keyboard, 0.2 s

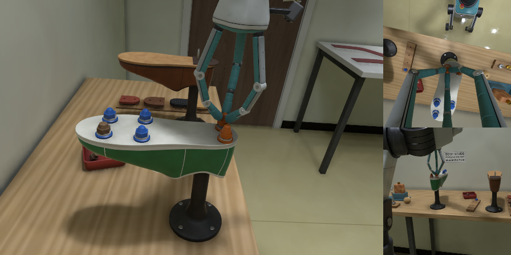R 78 232 442, -1 100 0, -28 0 -96, 6, tips 0 -9 198, 8 6 199, -8 5 199. Camera 477, 5 51 86, 100 -9 0

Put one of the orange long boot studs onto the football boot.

-
